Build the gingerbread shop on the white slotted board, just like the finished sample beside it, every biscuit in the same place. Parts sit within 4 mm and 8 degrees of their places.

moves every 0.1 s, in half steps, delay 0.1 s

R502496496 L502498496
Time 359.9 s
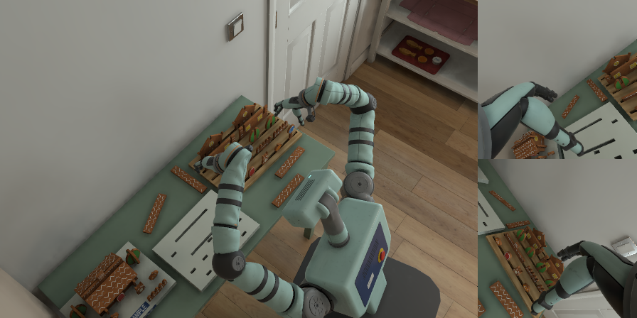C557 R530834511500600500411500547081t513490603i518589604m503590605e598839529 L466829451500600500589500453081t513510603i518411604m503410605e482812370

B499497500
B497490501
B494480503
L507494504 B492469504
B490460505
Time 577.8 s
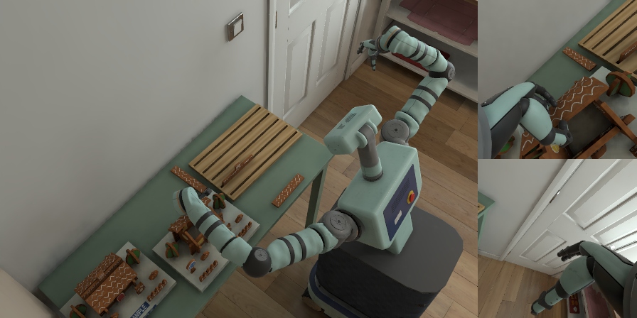C557 R607839584500600500458500591081t513490603i518589604m503590605e676841567 L443881443530595490573470438017t513482591i514441592m505463553e500843383

L504502497
Lt500496498i501505498
Lt500499499i500502499
Lt500501500i500499500
Lt500502500i500499500
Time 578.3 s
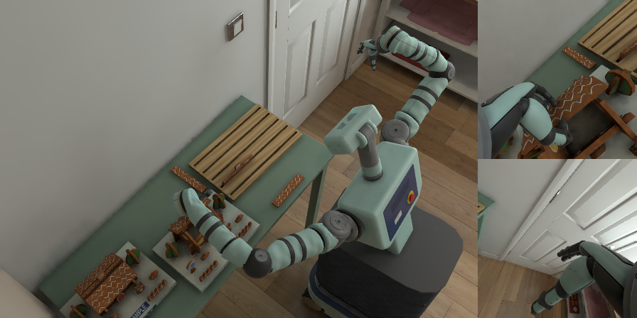C557 R607839584500600500458500591081t513490603i518589604m503590605e676841567 L444882442530595490573470438018t513482591i514440592m505463553e501843382

Lt500503500i500498500
Lt500503500i500497500
Li499496500m500501504
Lm500501506
Lt500502500i499497500m500501506
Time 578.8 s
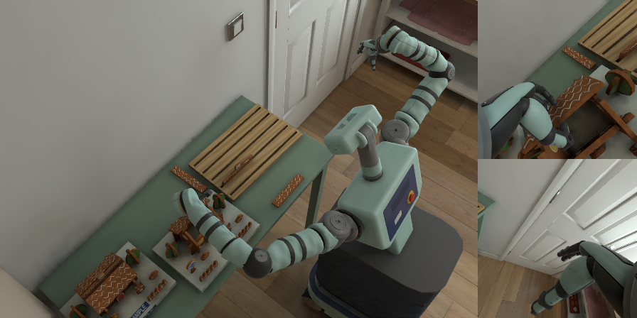C557 R607839584500600500458500591081t513490603i518589604m503590605e676841567 L444882442530595490573470438023t513485591i514437592m505463555e501843382

L500486500m500500505
L496472503
L495456504502506501500m500500502
L501444507504514502500
L503454511507524504500m500500501
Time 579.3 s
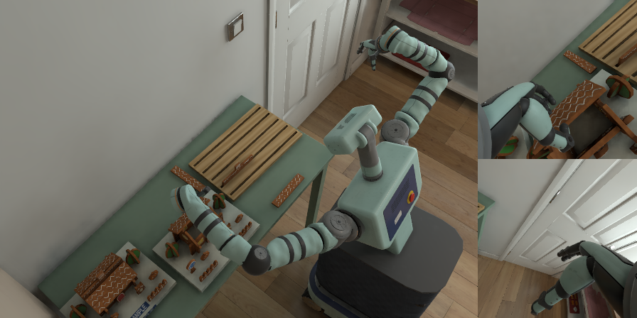C557 R607839584500600500458500591081t513490603i518589604m503590605e676841567 L443873443529595490570471434025t513487591i513434592m505464562e500841385

L502472514509530505500
L501482516511534506500
L501488516511534506500
L502488517509534505500
L502488517509534505500
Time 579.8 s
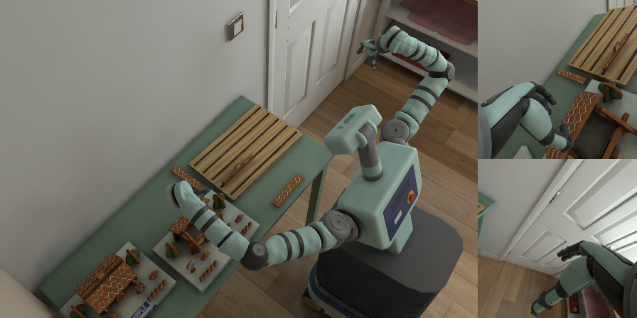C557 R607839584500600500458500591081t513490603i518589604m503590605e676841567 L442868448522597490546481413025t513487591i513434592m505464562e498842389

L503488515511534506500
L503488515511534506500
L502488514511532506500
L502488517511532506500
L502488517508534506500
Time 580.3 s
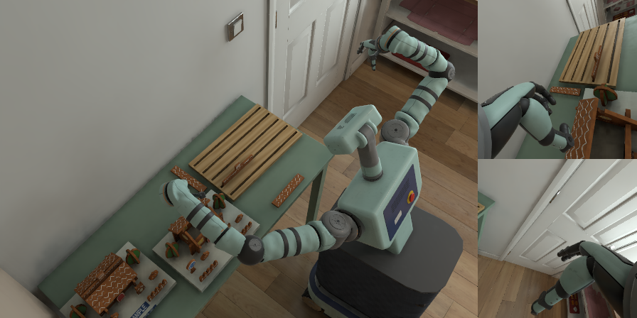C557 R607839584500600500458500591081t513490603i518589604m503590605e676841567 L442866452514599494520491402025t513487591i513434592m505464562e496843393

L501492516508534506500
L502502514509534505500
L504514513509530505500e481532524
L503524508507520504500e486536513
Re498498504 L501528503e490530506
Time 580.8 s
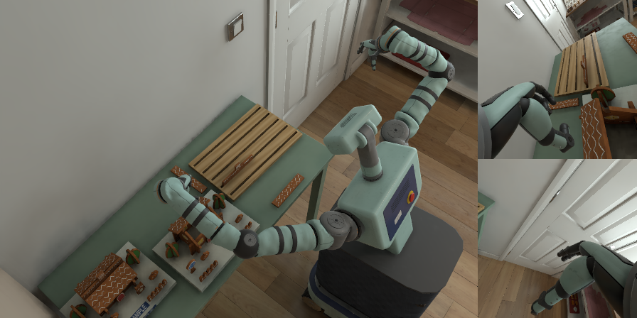C557 R608839584500600500458500591081t513490603i518589604m503590605e676841568 L442868457508600498489499401025t513487591i513434592m505464562e492847399

L503516499500502500500
hold
hold
hold
hold
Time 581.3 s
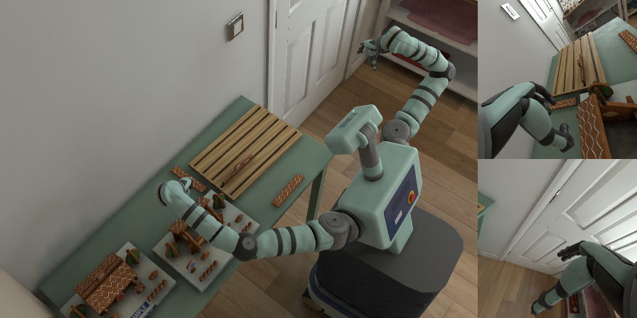C557 R607839584500600500458500591081t513490603i518589604m503590605e676841568 L442871457508600499487500401025t513487591i513434592m505464562e491850399

hold
B502502495
L503496499 B506508481
B512514464
B518519451
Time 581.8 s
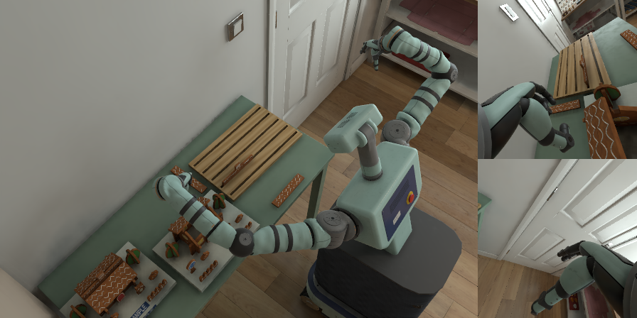C557 R611839584500600500462500592081t513490603i518589604m503590605e678841566 L440871464507600498483500401025t513487591i513434592m505464562e488850402

B520521446
B517520450
B513515462
B507508480
hold
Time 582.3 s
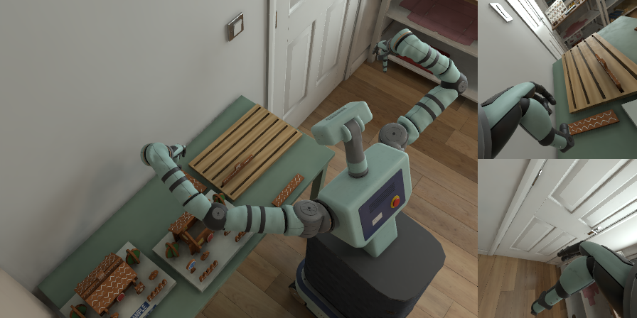C557 R620839582500600500478500598081t513490603i518589604m503590605e685841552 L432872493508600497467500406025t513487591i513434592m505464562e469850425

hold
hold
hold
hold
hold
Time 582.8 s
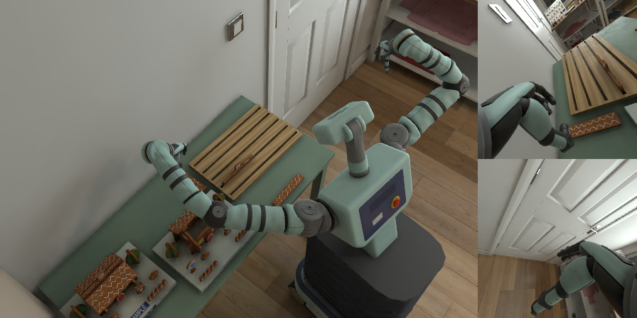C557 R621839582500600500479500598081t513490603i518589604m503590605e685841551 L432871494507600497466500406025t513487591i513434592m505464562e468850426

hold
hold
hold
Le500490504
hold
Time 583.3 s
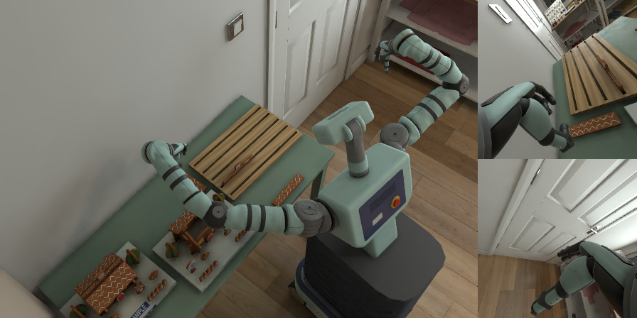C557 R621839582500600500479500598081t513490603i518589604m503590605e685841551 L432871494507600497466500406025t513487591i513434592m505464562e468850426

hold
hold
hold
L502486501502504501500
L503478504504510502500
L504492509506520501500
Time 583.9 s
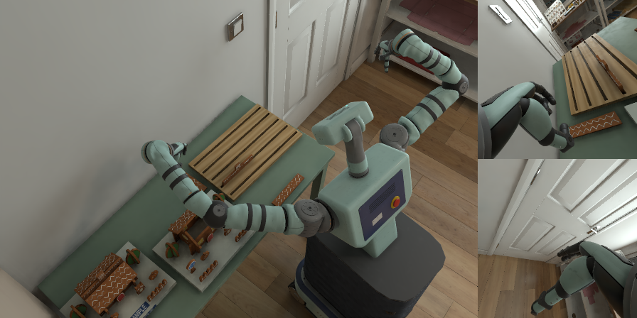C557 R621839582500600500478500598081t513490603i518589604m503590605e685841552 L432870494507600497465500406025t513487591i513434592m505464562e469849426

L505516512510530503500
L505544512510532503500
L506566510510530503500
L506586505507522504500e491568509
L504598502504512502500e493578505
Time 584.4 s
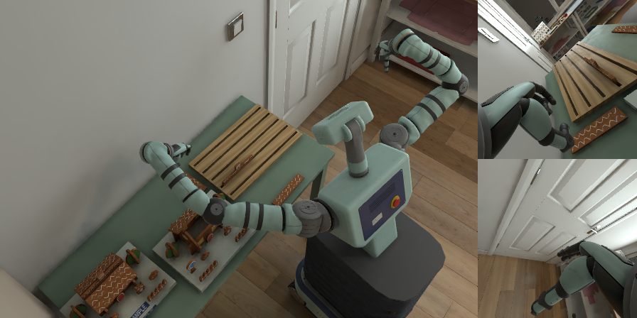C557 R621839582500600500478500598081t513490603i518589604m503590605e685841551 L433881498505600505441506420025t513487591i513434592m505464562e467861432

L503600499503506499500e498570499
L503590499500502500500
L503564499
L503540499
L501498498500500500500
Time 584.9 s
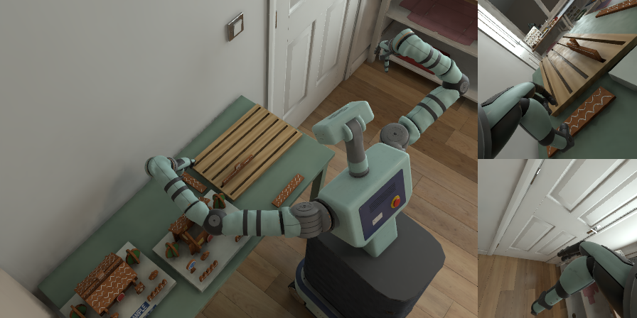C557 R622839583500600500479500598081t513490603i518589604m503590605e685841551 L434900498504600505437507422025t513487591i513434592m505464562e466872430

hold
hold
hold
hold
R502492496e501490494 L501492498
R504478493e513460466 L502476496502500501500e506488510
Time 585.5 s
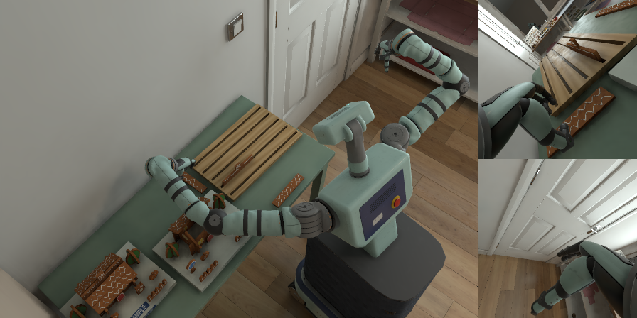C557 R622839582500600500478500598081t513490603i518589604m503590605e685841551 L433900498504600505437507422025t513487591i513434592m505464562e466872431

R505460491501500503500e522424440 L505454496e512472515
R506446492e522400428 L505442494e516456522
R507440495504500502500e511392427 L505438496e517450527
R503450499502500501500e503408447 L503450499e517454529
R499466502e502428470 L500466500499500502500e518458525
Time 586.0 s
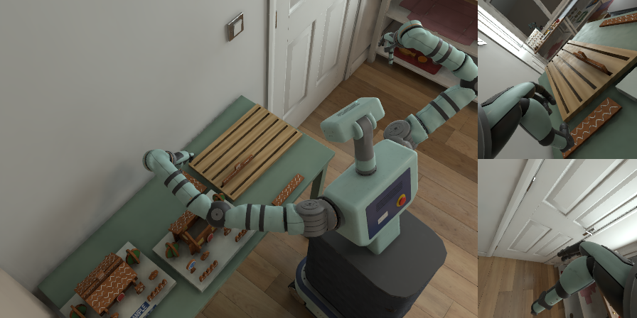C557 R623827581500600501479499598081t513490603i518589604m503590605e690820534 L434887497504600507437508422025t513487591i513434592m505464562e469863433

R498466504e503430472 L499466502e520454526
R500462500e500426470 L502460501e521448529
R501464498e498428474 L504462497e521446533
R500464500e493424474 L502464496e526440541
R498470504500500500500e491422475 L500472500e532426555
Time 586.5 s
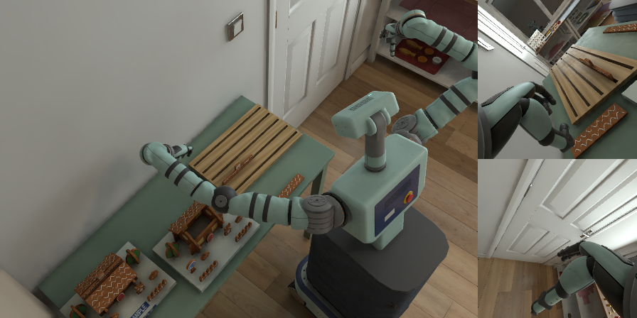C557 R622816581499600500479499598081t513490603i518589604m503590605e690795523 L433876497504600507437508422025t513487591i513434592m505464562e476846442

R498484504e489436478 L504486502498500499500e534420560
R498498504e489466486 L506500501e519458537
L504502500
R500496500500500500500
hold
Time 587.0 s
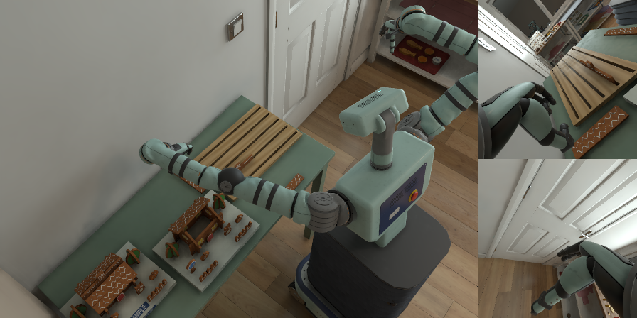C557 R621815583500600500479500598081t513490603i518589604m503590605e688786519 L434876498505600506437508422025t513487591i513434592m505464562e480837450

hold
B500504500
B499515500
B497530501
B496542502
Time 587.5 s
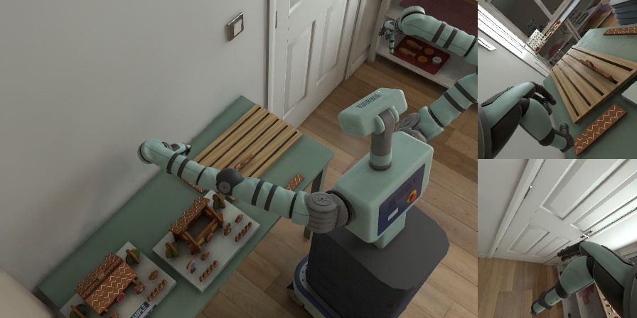C557 R618815579499600499479501598081t513490603i518589604m503590605e683786514 L430875494504600505437506422025t513487591i513434592m505464562e475837444

B496547502
B497545501
B497535501
B498519501
hold
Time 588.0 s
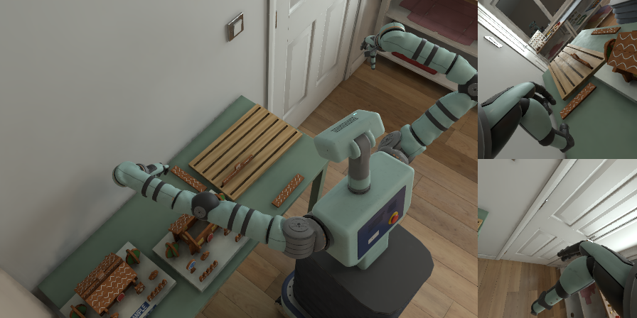C557 R600813561501600501478500598081t513490603i518589604m503590605e670786501 L413877476505600506438508422025t513487591i513434592m505464562e462837430

hold
hold
hold
hold
hold
